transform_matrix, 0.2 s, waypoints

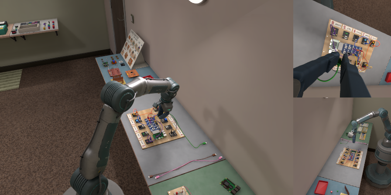R 596 116 185, -1 26 -96, 40 89 24, 9. Base. Camera -148 -598 1063, 54 61 -58, 73 -68 -3
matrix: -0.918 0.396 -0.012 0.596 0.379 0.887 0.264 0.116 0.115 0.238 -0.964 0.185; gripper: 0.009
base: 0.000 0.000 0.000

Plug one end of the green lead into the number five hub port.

matrix: -0.938 0.325 0.119 0.608 0.342 0.925 0.165 0.136 -0.056 0.196 -0.979 0.161; gripper: 0.007
